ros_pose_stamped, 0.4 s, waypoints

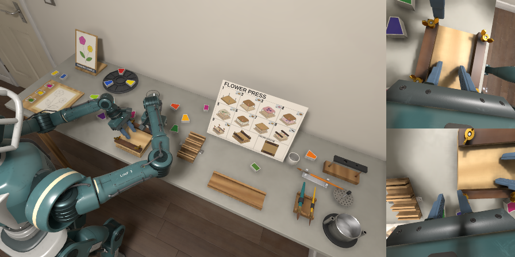R 551 -213 83, 1 -1 -100, -17 99 -1, 32. L 503 -91 59, 0 -48 -88, -100 1 0, 40. Base. Camera -47 -657 1046, 58 24 -78, 43 -90 4
right_pose: {position: {x: 0.5514, y: -0.2130, z: 0.0832}, orientation: {x: -0.083, y: 0.997, z: -0.006, w: 0.003}}
right_gripper: {position: 0.0318}
left_pose: {position: {x: 0.5028, y: -0.0911, z: 0.0586}, orientation: {x: 0.682, y: -0.687, z: 0.176, w: 0.177}}
left_gripper: {position: 0.0396}
base: {forward: 0.0000, left: 0.0000, turn_left: 0.000}

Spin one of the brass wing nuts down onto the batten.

right_pose: {position: {x: 0.5637, y: -0.1833, z: 0.0811}, orientation: {x: -0.084, y: 0.996, z: -0.005, w: 0.001}}
right_gripper: {position: 0.0320}
left_pose: {position: {x: 0.5028, y: -0.0912, z: 0.0486}, orientation: {x: 0.684, y: -0.687, z: 0.171, w: 0.175}}
left_gripper: {position: 0.0398}
base: {forward: 0.0000, left: 0.0001, turn_left: 0.000}
